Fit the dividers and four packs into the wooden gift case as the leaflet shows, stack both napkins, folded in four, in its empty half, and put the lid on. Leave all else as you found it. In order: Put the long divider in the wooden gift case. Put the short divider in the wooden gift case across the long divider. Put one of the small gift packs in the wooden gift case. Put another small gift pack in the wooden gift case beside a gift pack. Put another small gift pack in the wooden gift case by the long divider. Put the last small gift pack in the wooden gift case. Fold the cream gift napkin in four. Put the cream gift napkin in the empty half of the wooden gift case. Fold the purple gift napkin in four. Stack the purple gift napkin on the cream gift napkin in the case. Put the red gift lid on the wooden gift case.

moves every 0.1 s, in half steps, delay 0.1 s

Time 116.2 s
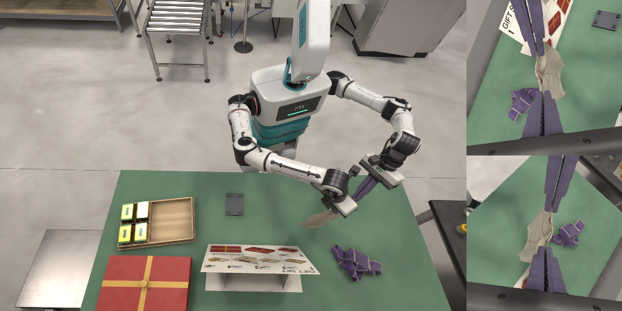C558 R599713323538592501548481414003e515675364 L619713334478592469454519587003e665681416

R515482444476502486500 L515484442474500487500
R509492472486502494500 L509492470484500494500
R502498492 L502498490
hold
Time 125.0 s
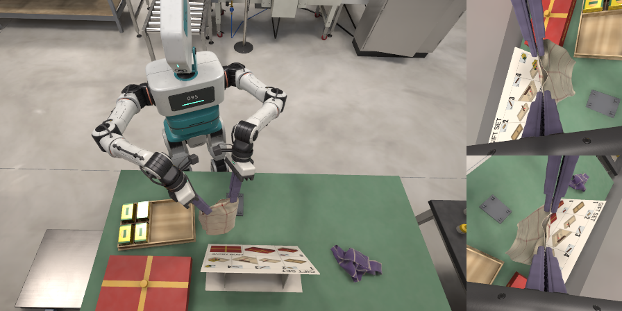C558 R478709321547586481539460417003e392676379 L499709331485587453462539584003e544679424

B500500436
B500500440
L502498500 B500500445
R502500500 B500500451
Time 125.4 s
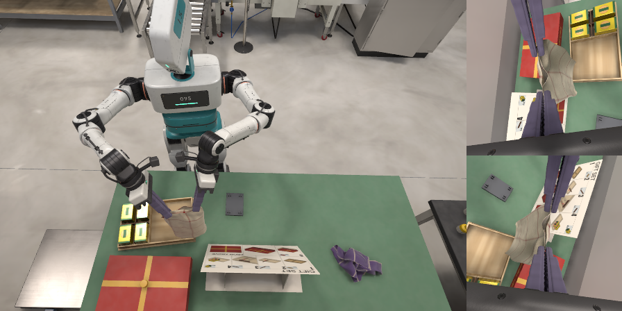C558 R445709318542586472522460411003e372676392 L468709324475587457479539590003e530679405

L502500500 B500500457
B500500462
L502500500 B500500468
R502500500 B500500475
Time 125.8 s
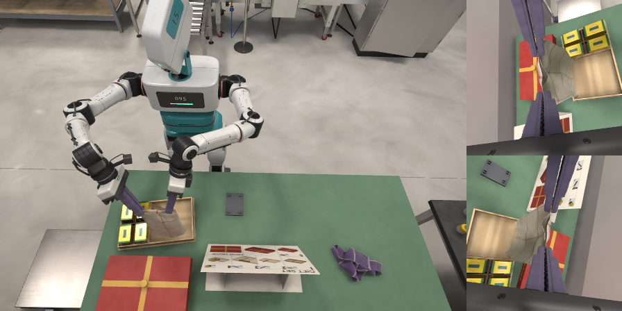C558 R423709320538586466509460409003e360676403 L446709322470587460492539592003e519679395

L502500500 B500500482
B500500489
R502500500 L504500500 B500500495
L502500500
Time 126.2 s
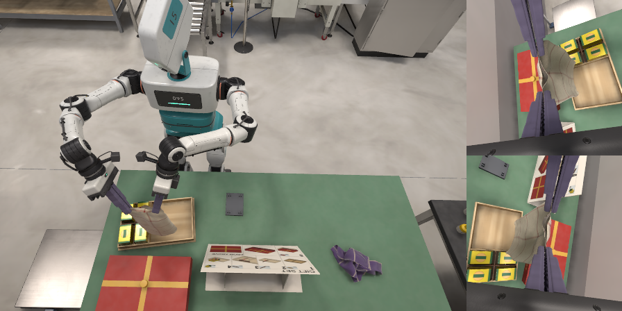C558 R414709322535586464504460408003e356676408 L436709323467587462497539592003e513679391

hold
hold
hold
L500500500
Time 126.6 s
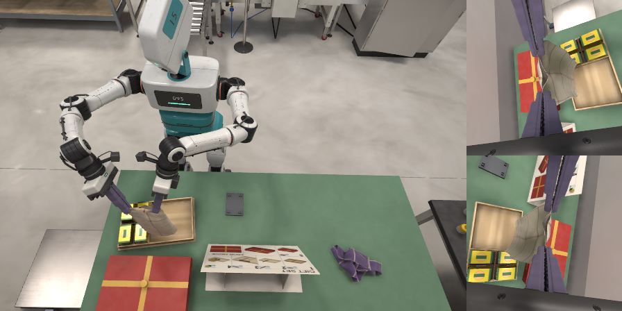C558 R414709322535586464504460408003e356676408 L436709323467587462497539592003e513679391

hold
hold
hold
R516508486496496500500 L516506488494496500500
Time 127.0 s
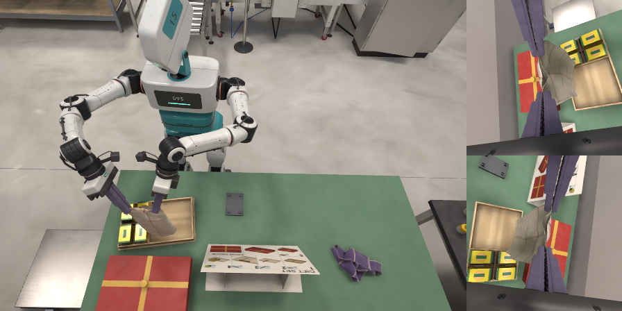C558 R413709322535586464504460408003e356676408 L436709323467587462497539592003e513679391

R535516471490492500500 L536516477490492500500
R551530465486490500500 L553532475488490500500
R555542471488490498500 L554544483488488500500
R532554507498494498500 L530552513498492500500
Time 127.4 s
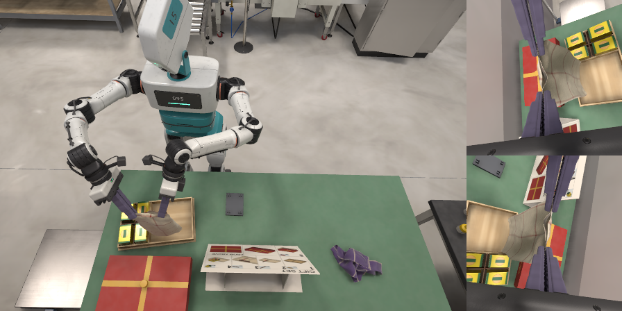C558 R420713317537584461508455411003e360679406 L443713319469584455493545589003e521682391

R505560542508498500500 L505560544510498500500
R489564560516500500500e460518511 L493566562518500502500
R489568562522500500500e468514511 L493568564520500502500
R493570562524500502500e478520506 L493572562522500502500
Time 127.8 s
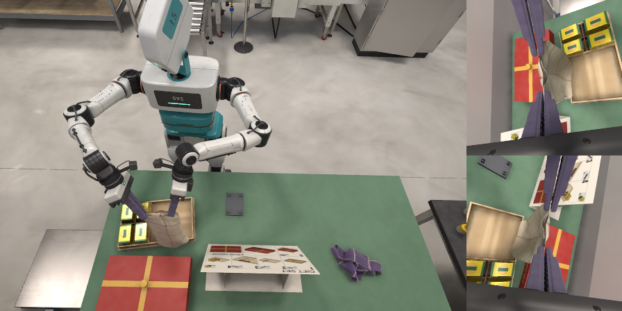C558 R423726323538585465510458410003e355685406 L446726326470586458489541591003e529688392

R493574564526500505500e484528502 L493574562526500503500
R491576562526500505500e486528502 L493574562526500503500
R493574562526498503500e488526502 L493572562526500503500
R493574564526500503500e490524502 L493574564526502503500
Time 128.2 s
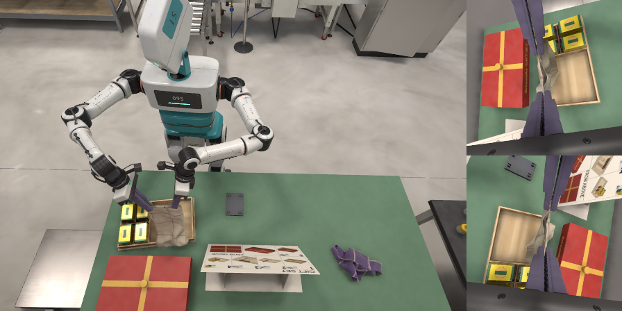C558 R422742337536591481511476404003e350690408 L445742340469591473488524596003e532695392

R493572564526500503500 L491574564526502503500
R493568562522500502500 L491570562522500502500
R493566562518500502500 L493566562518500502500
R493562562512500502500 L493562564512500502500
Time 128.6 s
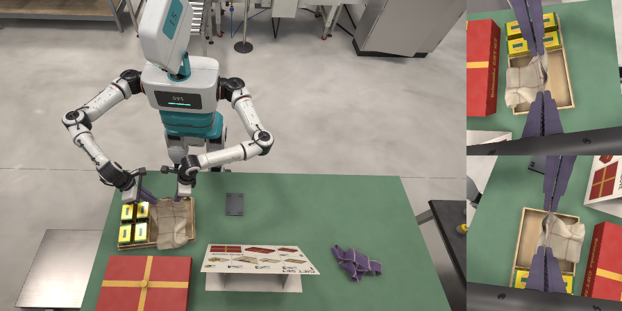C558 R420758351535594498511494401003e347696409 L443758354467594491488506599003e533704392

R493558562 L493558562
R491556564 L493556562502500500500
R491554562e465514525 L493554562
R493552560 L493550560
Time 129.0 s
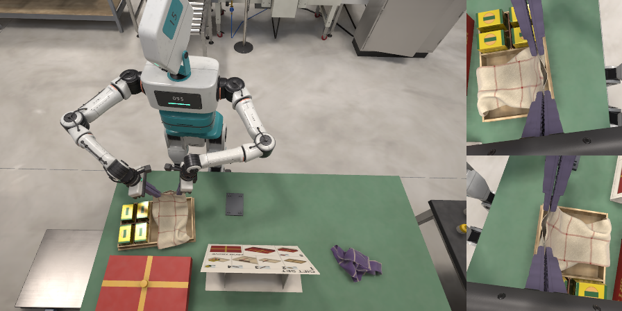C558 R418771365534594503511499401003e340702413 L442771368466594496488500599003e536711394

R495548560 L495548560
R493542560 L493544560
R493536556 L493536558
R493528548502498500500 L493526548
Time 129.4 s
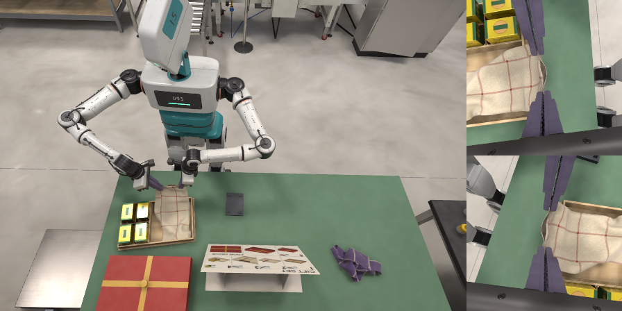C558 R417782378534594503511499401003e333705419 L440782381466594496488500599003e537716396

R495520536 L495520536
R498510520502500500500 L498510520
hold
R500500500
